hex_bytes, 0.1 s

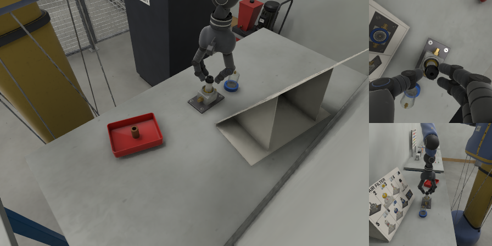R 112 467 587, 0 100 0, -90 0 44, 28, tips 0 -26 177, 15 25 178, -15 25 178. Camera 590, 3 78 62, 100 -4 0

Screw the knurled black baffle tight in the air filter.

7FC8027F9802806585D0A800800800800800800800800800
